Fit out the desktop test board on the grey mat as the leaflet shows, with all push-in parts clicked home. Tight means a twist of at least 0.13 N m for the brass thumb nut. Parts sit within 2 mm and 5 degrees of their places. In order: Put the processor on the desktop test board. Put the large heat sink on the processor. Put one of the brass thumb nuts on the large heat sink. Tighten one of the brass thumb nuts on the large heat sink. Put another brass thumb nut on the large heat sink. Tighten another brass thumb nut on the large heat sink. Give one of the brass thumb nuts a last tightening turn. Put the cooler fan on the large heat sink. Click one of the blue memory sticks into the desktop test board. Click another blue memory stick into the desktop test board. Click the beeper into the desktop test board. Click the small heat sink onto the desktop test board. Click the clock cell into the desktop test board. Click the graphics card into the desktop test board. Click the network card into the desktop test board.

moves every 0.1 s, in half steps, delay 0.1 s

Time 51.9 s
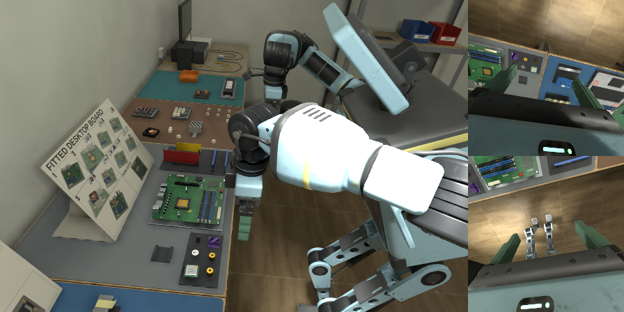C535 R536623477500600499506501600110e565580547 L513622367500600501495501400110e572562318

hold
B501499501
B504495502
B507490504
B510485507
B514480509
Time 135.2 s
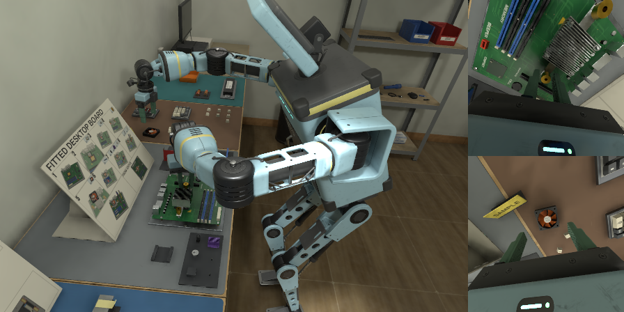C535 R417672561500600501527499596082e490609580 L470682458500600501414500449026e508618390

L500500500500390500500
L500500500500390500500e500504500
L500500500499390502500
L500500500499390502500
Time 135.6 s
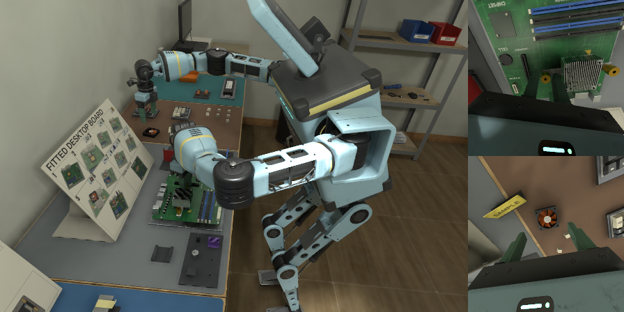C535 R417672561500600501527499596082e490609580 L470682458500600501481501402026e508619390

L500500500500392500500e501506498
L500500500500390500500
L500500500500390500500
L500500500502390501500e501504498
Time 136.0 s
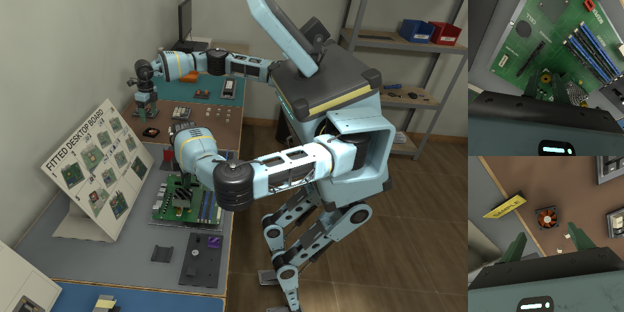C535 R417672561500600501527499596082e490609580 L470682458500600501559500419026e508621390

L500500500500390500500
L500500500500390500500
L500502500500390500500e501508498
L500500500499406502475
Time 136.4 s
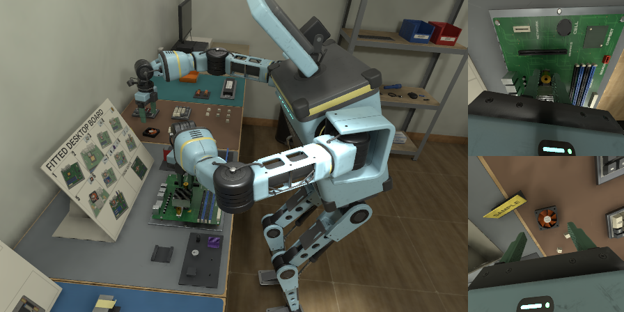C535 R417672561500600501527499596082e490609580 L470682458500600501599500489026e508622390

L500498500499482502500
L500500500500564500500
L500500500500604500500e500488497
L500500500500610500500
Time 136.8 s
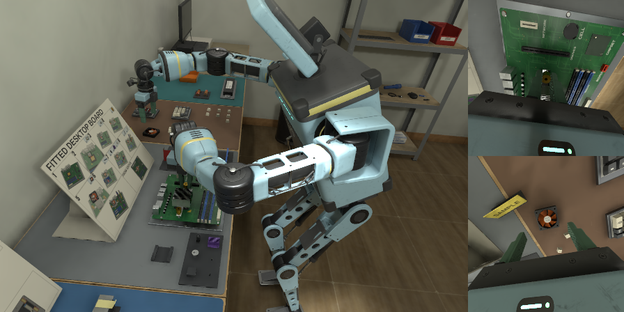C535 R417672561500600501527499596082e490609580 L470682458499600501593501464016e508621390

L500500500501610498500
L500500500501610498500e500492500
L500500500500608497500
L500500500498610499500
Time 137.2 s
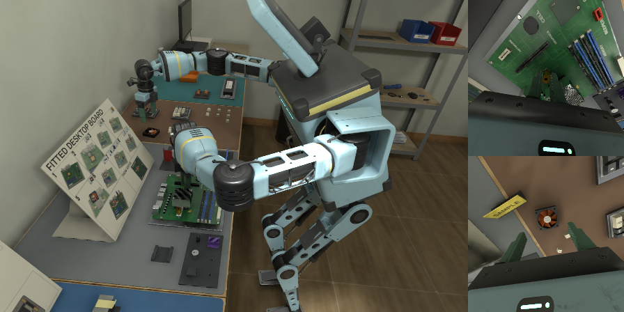C535 R416671561500600500527499596082e490609580 L470682458499600501536501407016e508620390

L501500498498610499500e498490499
L501500498498610499500
L501500498498610499500
L501500498498610499500
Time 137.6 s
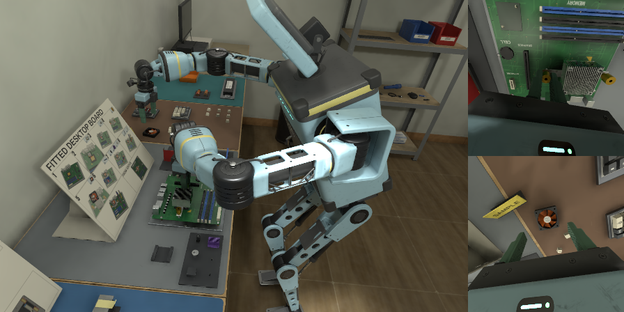C535 R416672561500600501527499596082e490609580 L470682458499600501456501410016e508619390

L501500498498610499500e498490503
L501500498498610499500
L501500498498608499500
L500500497498608499500e499492502
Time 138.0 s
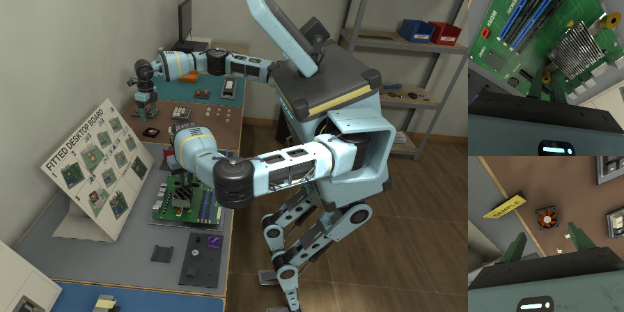C535 R417672561500600501527499596082e490609580 L470682458500600502404500472016e508618390

L500500497498610499500
L500500497498610499500
L500500497498610499500e499492502
L500500497497610500500
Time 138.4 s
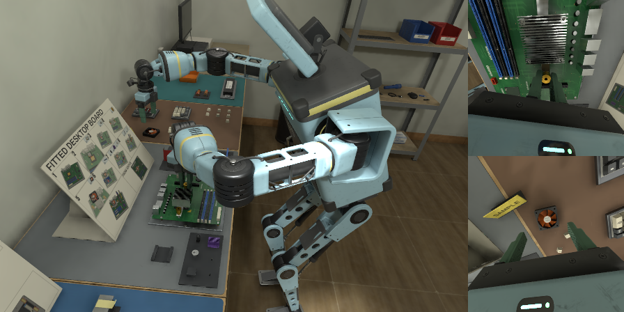C535 R417672561500600501527499596082e490609580 L470682458500600502415499552016e508616390

L500500497497608500500
L498500499498608499500e500492500
L498500499500608500500
L498500499500610500500
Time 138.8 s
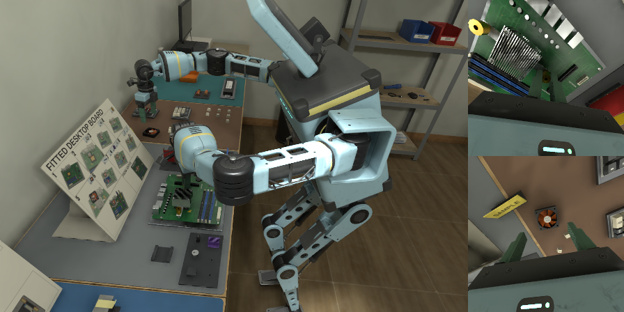C535 R417672561500600501527499596082e490609580 L470682458500600501480499598016e507616390

L498500499500610500500e499494502
L498500499500610500500
L498500499500610500500
L498500499500602500500e500494500
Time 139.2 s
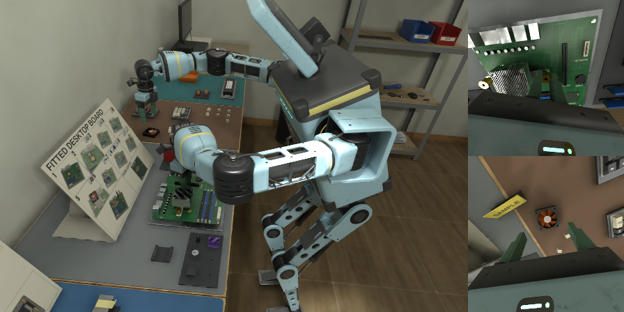C535 R417672561500600501527499596082e490609580 L470682458500600501558499581016e507615390

L498500499500564500500
hold
L498500499500504500500
hold
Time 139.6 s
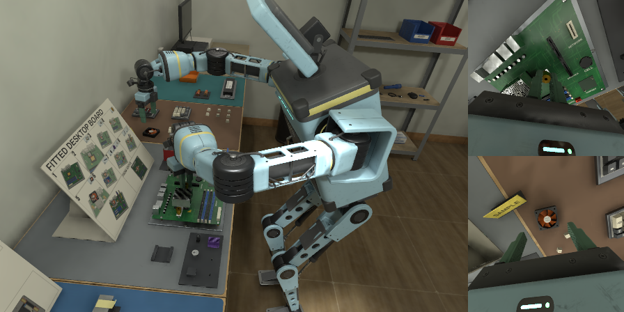C535 R417672561500600500527499596082e490609580 L470682458500600501579499561016e507614391

hold
L498500499500452500510
L498500499500406500500
L500500500500390500500e500502500
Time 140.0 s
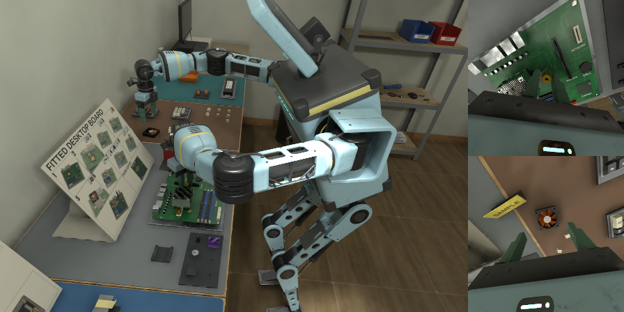C535 R416672561500600501527499596082e490609580 L470682457500600501554499584026e508615390

L502500501500390500500
L502498501499390502500
L500500500500392500500e500500500
L500500500500390500500
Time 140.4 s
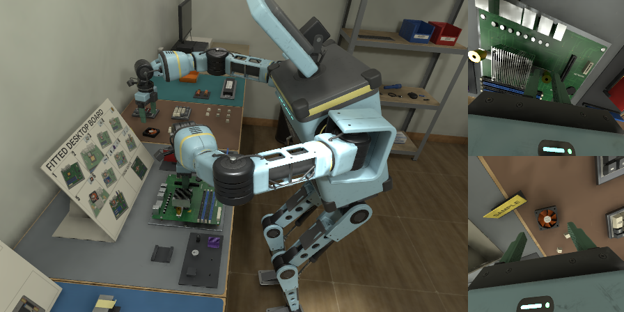C535 R417672561500600501527499596082e490609580 L470682458500600501475499597026e508615390

L500500500500390500500
L502500501500390500500
L500500500500390500500e499500502
L500502500500390500500
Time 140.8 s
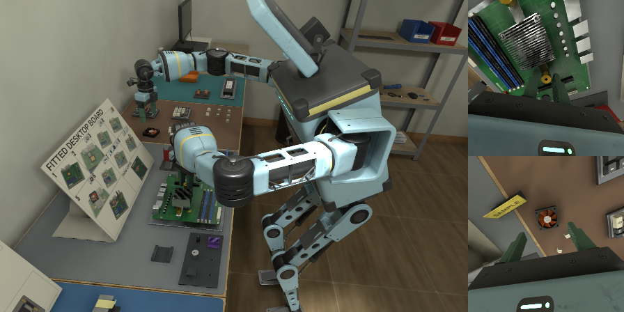C535 R417672561500600501527499596082e490609580 L470682457500600501412499547026e508616390

L500500500500390500500
L500500500500390500500e500506503
L500500500500392500500
L500500500500390500500e499500502
